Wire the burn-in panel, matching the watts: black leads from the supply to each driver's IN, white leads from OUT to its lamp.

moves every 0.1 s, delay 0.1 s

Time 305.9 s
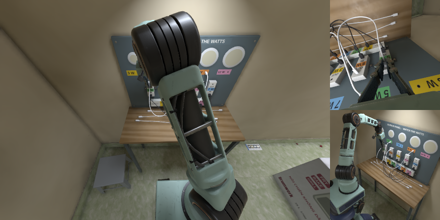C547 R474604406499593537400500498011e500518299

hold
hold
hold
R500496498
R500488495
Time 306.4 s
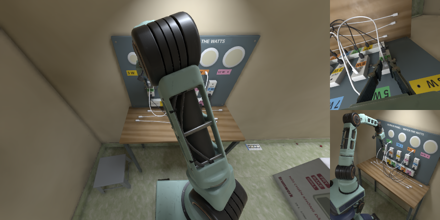C547 R474604406499593537400500498021e500518299

R503480488
R508474479501500500500e509485476
R515476470
R521482463
R526487461
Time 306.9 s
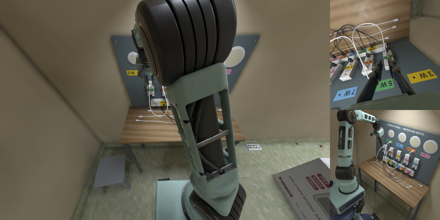C547 R480592393498592539400499498021e508508285

R528490461500502499500
R530495464499504500500
R533500469498506500500
R537506475497508500500
R538510480497510501500
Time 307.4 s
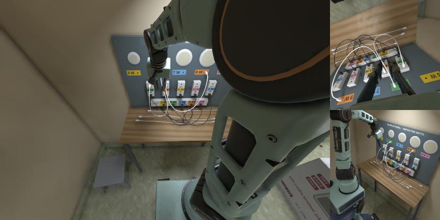C547 R497591375501593538400498506021e525502269

R542514485496513501500
R544518488495515501500
R544521491495515501500
R546522492495516502500
R545522492495517502500
